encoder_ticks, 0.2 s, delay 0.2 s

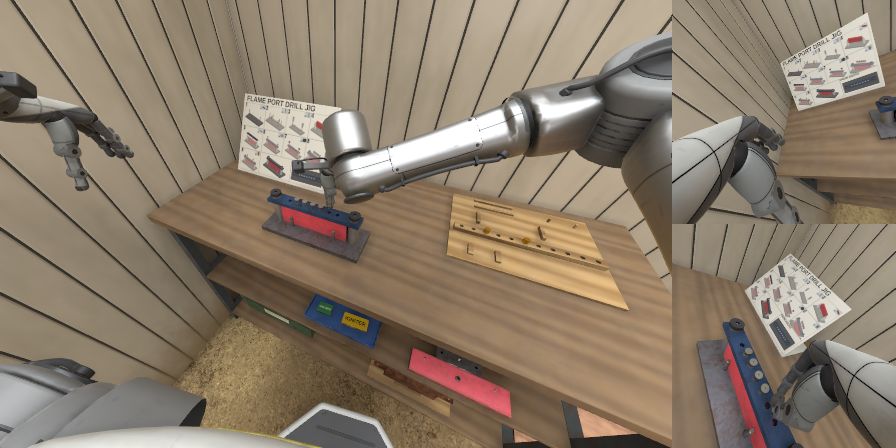R joints 107 29 -94 110 61 -62 93, 587 150 148, 0 0 -100, 91 41 0, 3, tips 16 35 134, 18 62 135, 7 48 68, -11 46 61. L joints -10 81 49 129 79 -102 46, 415 562 283, 0 0 -100, -94 -35 0, 104, tips 9 10 133, 25 -112 135, 6 -113 135, -11 -113 131. Torso joints 658. Base. Camera 134 23 511, 70 17 -69, 24 -97 0
3262,2373,975,3304,2747,1341,3103,3,16,35,134,18,62,135,7,48,68,-11,46,61,1930,2974,2611,3521,2944,890,2567,104,9,10,133,25,-112,135,6,-113,135,-11,-113,131,658,0,0,2048

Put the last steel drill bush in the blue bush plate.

3259,2374,974,3305,2744,1341,3104,0,17,45,131,19,51,132,7,48,69,-11,45,61,1930,2974,2611,3521,2944,890,2567,104,9,10,133,25,-112,135,6,-113,135,-11,-113,131,658,0,0,2048
